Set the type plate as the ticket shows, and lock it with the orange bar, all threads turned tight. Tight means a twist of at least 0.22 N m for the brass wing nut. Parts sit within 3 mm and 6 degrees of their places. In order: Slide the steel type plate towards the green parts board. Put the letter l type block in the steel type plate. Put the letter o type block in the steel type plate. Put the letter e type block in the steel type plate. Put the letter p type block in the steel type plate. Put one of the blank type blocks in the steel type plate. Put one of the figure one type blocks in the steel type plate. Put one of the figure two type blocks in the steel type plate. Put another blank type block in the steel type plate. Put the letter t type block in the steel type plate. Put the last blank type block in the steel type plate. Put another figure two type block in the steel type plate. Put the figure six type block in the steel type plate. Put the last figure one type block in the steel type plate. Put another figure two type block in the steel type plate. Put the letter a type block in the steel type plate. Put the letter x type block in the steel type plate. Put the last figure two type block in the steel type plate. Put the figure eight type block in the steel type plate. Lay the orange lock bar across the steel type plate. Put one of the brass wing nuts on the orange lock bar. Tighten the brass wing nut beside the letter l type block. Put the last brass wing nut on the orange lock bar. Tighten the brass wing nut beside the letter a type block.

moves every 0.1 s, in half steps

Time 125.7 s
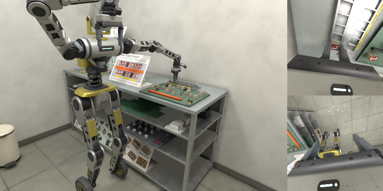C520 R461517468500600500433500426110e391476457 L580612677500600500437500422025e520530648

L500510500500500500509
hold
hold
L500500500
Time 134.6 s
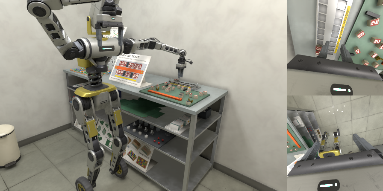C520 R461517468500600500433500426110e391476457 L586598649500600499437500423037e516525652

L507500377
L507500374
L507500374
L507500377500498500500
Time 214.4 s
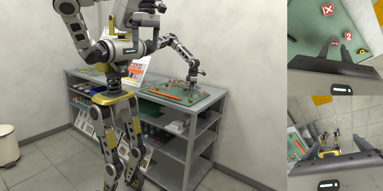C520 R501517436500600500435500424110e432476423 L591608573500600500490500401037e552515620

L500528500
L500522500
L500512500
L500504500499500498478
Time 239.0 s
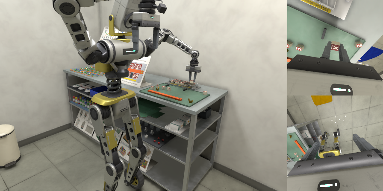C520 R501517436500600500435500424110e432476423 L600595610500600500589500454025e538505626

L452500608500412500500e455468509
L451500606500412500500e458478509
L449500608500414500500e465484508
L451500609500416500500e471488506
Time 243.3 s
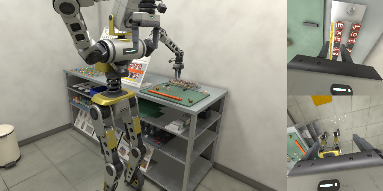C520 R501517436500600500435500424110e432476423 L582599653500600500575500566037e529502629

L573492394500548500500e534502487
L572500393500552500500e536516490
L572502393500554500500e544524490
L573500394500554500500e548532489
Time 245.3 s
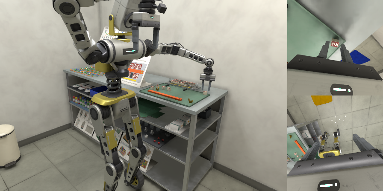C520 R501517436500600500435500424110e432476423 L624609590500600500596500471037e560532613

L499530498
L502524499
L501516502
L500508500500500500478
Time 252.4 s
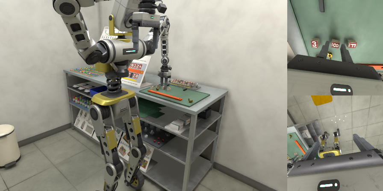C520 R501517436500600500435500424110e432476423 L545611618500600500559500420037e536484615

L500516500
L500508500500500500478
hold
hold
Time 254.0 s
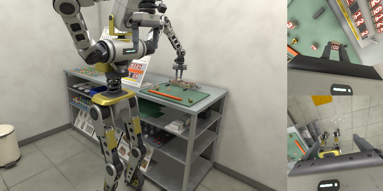C520 R501517436500600500435500424110e432476423 L580595628499600500599501510025e534483616

L611502533502406499500
L612506531502408499500
L602516529500422497500
L584526526500440497500
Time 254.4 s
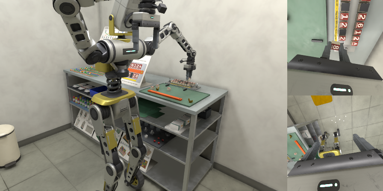C520 R501517436500600500435500424110e432476423 L602598634500600500575500566025e549495613

L555534519502460499500
L529536510502478499500
L511528504502490499500
L504518502
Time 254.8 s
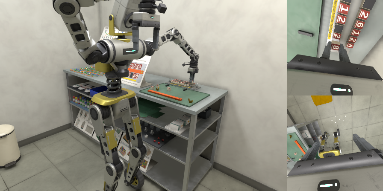C520 R501517436500600500435500424110e432476423 L608604636500600500563500577025e555505614

L501508502
L500504500
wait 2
L500500500
hold
L500502500
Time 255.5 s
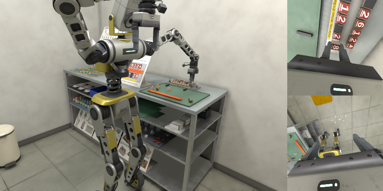C520 R501517436500600500435500424110e432476423 L608605636500600501564500577025e555506614

L500508500
L500516500
L500520500
L500520500
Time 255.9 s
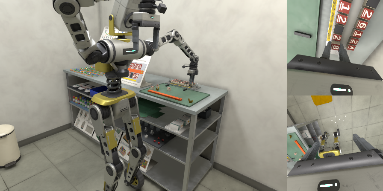C520 R501517436500600500435500424110e432476423 L608609636500600501564500577025e556508614

L499518498
L500518500
L500514500
L500512500
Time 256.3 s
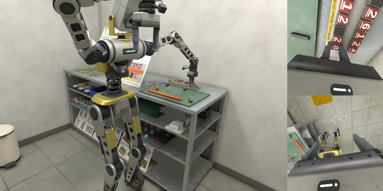C520 R501517436500600500435500424110e432476423 L608612636500600501564500577025e556511615

hold
L500502500
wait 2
L500502500500500500510
L500502500500500500509
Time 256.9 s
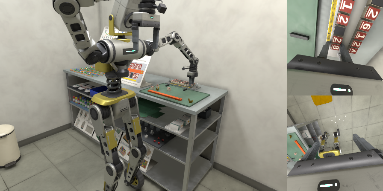C520 R501517436500600500435500424110e432476423 L608612636500600500564500577035e556512615

hold
hold
L500488500
L500470500
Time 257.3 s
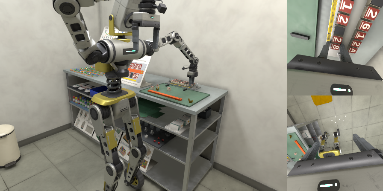C520 R501517436500600500435500424110e432476423 L608611636500600501564500577034e556511615

L494450490500516500508
L482438469500542500500
L471444446500564500500e469428494
L458464428498578501500
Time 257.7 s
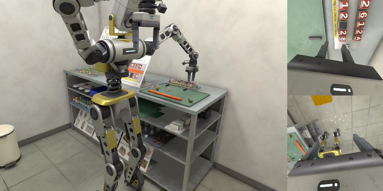C520 R501517436500600500435500424110e432476423 L603599627500600501586499551042e552498613

L455484421498586501500
L454496424500590500500
L458500425500590500500
L458500428498588501500
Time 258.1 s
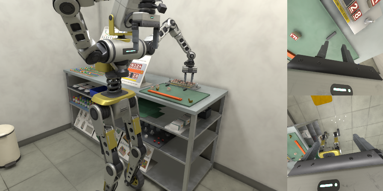C520 R501517436500600500435500424110e432476423 L594598611500600501599500486042e547489612

L461500431498588501500
L461500431500588500500
L461500431500588500500e489490499
L461500431498588501500
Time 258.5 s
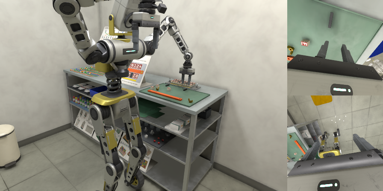C520 R501517436500600500435500424110e432476423 L585598596501600500570500428042e545486611

L462500433498588501500
L462500433500588500500
L459500430500586500500
L458500428500586500500
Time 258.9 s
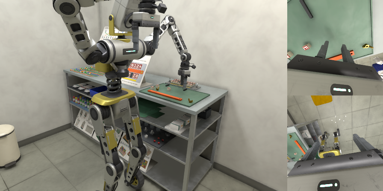C520 R501517436500600500435500424110e432476423 L577598581501600500511500401042e545484609

L456502425500588500500
L453504419498588501500
L456512422500582503500
L461526431500570500500
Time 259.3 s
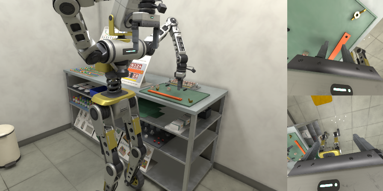C520 R501517436500600500435500424110e432476423 L568599567500600500456500410042e550488607

L470536449500552500500
L483538470498532501500
L491532486498514501500
L496522495
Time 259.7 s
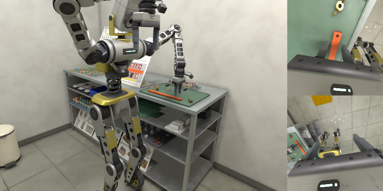C520 R501517436500600500435500424110e432476423 L563607559500600500433500426042e557499608

L499512498
L500504500500500500500
hold
hold
L502512499
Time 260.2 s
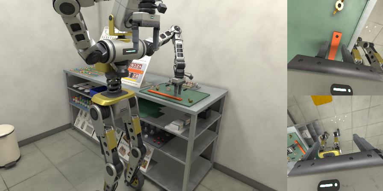C520 R501517436500600500435500424110e432476423 L563608559500600500433500426042e558501609

L502524496
L502528496
L500526497
L500522500
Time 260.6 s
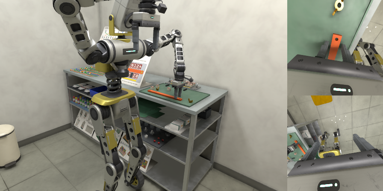C520 R501517436500600500435500424110e432476423 L564614559500600500433500426042e559509611

L500516500
L500510500
L500506500
L500504500
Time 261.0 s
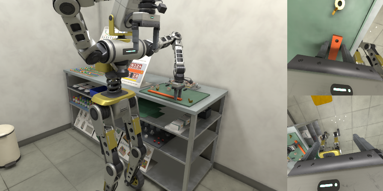C520 R501517436500600500435500424110e432476423 L564616559500600500433500426042e560512611

hold
hold
L500500500500500500468
hold
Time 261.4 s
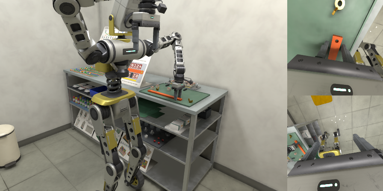C520 R501517436500600500435500424110e432476423 L564616559500600500433500426031e560513612

hold
hold
L500498500
L500488500
L500476500
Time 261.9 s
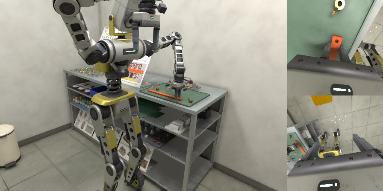C520 R501517436500600500435500424110e432476423 L564616558500600500433500426027e560511611

L500462500
L500450503
L506436510
L514430523
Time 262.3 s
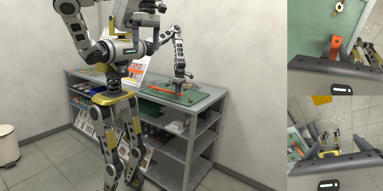C520 R501517436500600500435500424110e432476423 L564605559500600500433500426026e556498608

L530440545
L546456568
L555476582
L558492587
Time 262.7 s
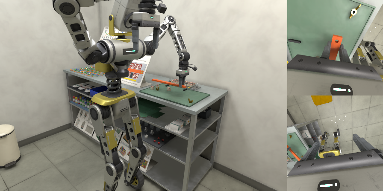C520 R501517436500600500435500424110e432476423 L573595572500600499433499425026e545485609

L559498589503498500500
L558500587
L558500587
L558500587500500500500
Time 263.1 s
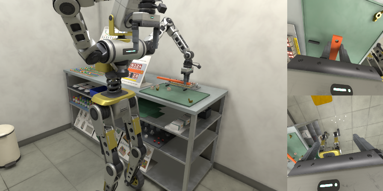C520 R501517436500600500435500424110e432476423 L584595589500600500434500425026e542488614

L559498589
L558500587
L558500587503498500500
L558500587
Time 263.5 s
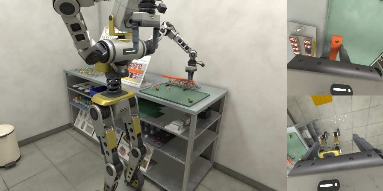C520 R501517436500600500435500424110e432476423 L599595610500600499435499424026e543495619

L559500589
L559500586
L553504579
L545510566502498499500
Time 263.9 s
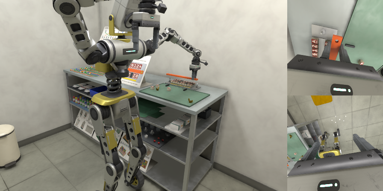C520 R501517436500600500435500424110e432476423 L611596628500600499435499424026e548507620

L536518553
L528524539503498500500
L516526526
L506524513
